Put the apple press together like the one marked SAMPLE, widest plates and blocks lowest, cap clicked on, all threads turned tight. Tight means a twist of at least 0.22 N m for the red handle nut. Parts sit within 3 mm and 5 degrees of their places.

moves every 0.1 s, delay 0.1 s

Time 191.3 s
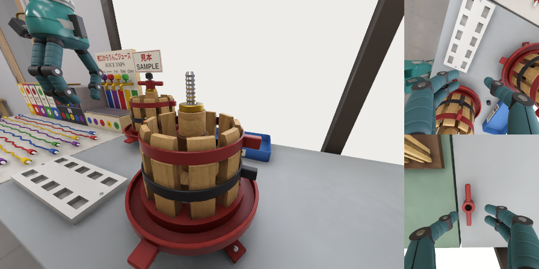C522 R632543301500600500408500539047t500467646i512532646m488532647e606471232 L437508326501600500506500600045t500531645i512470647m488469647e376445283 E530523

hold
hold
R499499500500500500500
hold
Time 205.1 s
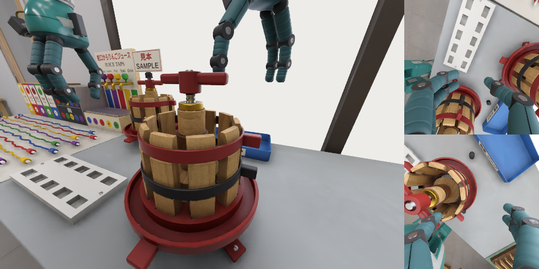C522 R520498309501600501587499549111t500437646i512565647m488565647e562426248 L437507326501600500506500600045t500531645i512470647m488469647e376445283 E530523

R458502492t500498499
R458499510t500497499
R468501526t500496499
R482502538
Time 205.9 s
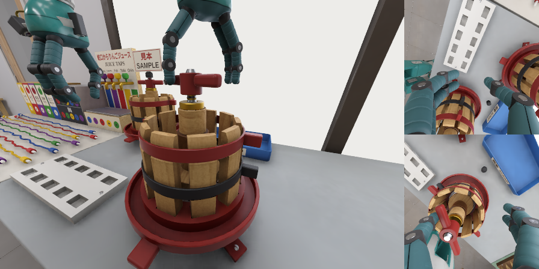C522 R503499321500600500587500550116t500432645i512565647m488565647e542436257 L437507326501600500506500600045t500531645i512470647m488469647e376444283 E530523

R541500489t500503500e541485490
R532500473e545476482
R516501461
R497500458t500502501
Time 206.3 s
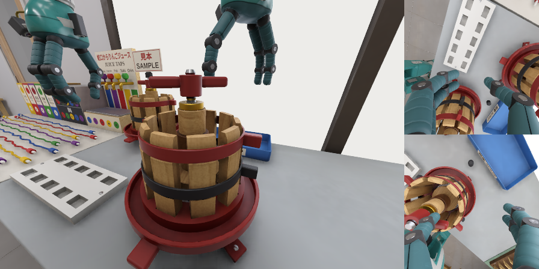C522 R521499316501600501587499549114t500434645i512565647m488565647e561429251 L437508326501600500506500600045t500531645i512470647m488469647e376444283 E530523

R478501463
R465501475
R458501494t500498500e471498506
R459502512t500497499e462508513
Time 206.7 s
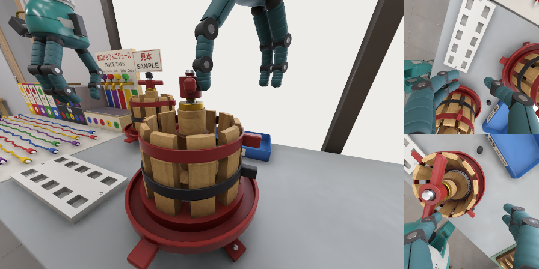C522 R513500303501600501587499549112t500436646i512565647m488565647e561424248 L437507326501600500506500600045t500531645i512470647m488469647e376445283 E530523

R470501529e462519517
R485502540t500498499e466528518
R505501542
R522501536t500499500
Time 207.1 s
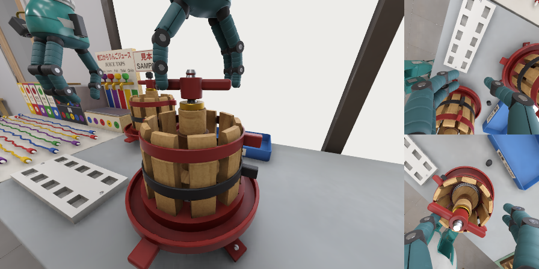C522 R500500313501600500587499549115t500433645i512565647m488565647e545431255 L437508326501600500506500600045t500531645i512470647m488469647e376444283 E530523

R536501522
R543501506
R540501486t500503501e541481488
R530501470
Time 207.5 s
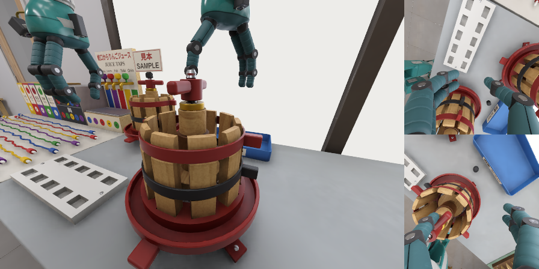C522 R515501322500600500587500549117t500431645i512565647m488565647e553435255 L437508326501600500506500600045t500531645i512470647m488469647e376445283 E530523

R513500460t500503501
R495500458t500502500
R476500465
R464501477e484489498
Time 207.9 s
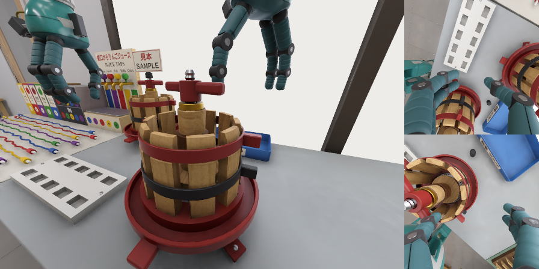C522 R520501308501600501587499549113t500435646i512565647m488565647e563427249 L437507326501600500506500600045t500531645i512470647m488469647e376444283 E530523

R462502492e474497505
R468501505t500497500e474504508
R478500510
R487501510
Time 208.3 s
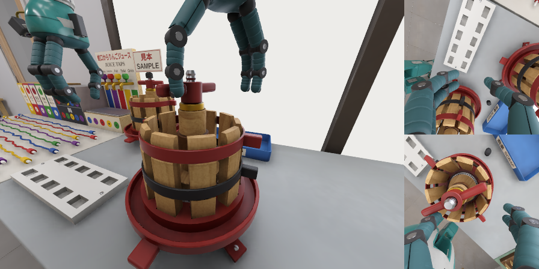C522 R504502304501600500587499549113t500435646i512565647m488565647e552426251 L437508326501600500506500600045t500531645i512470647m488469647e376445283 E530523

R492500508t500498499
R495500506
Rt500499499
hold
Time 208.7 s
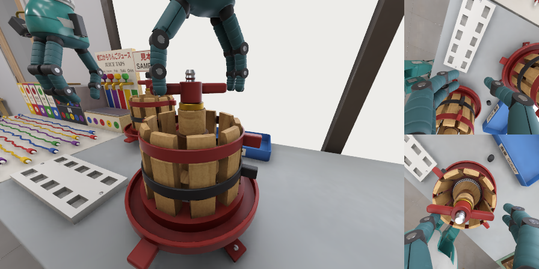C522 R501502306501600500587499550115t500433645i512565647m488565647e550428252 L437508326501600500506500600045t500531645i512470647m488469647e376445283 E530523

hold
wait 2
R499500502t500501501
R497500503
R496500504
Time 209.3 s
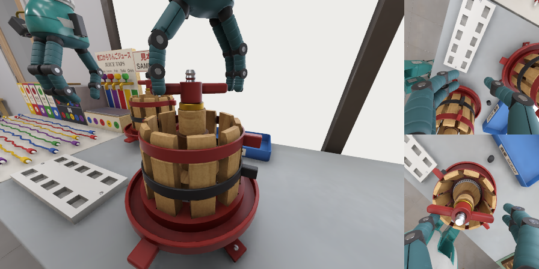C522 R500502307501600500587499549115t500433645i512565647m488565647e549428253 L437508326501600500506500600045t500531645i512470647m488469647e376444283 E530523

R496500505t500501500
R497500505t500501500
R498500505
R499500506
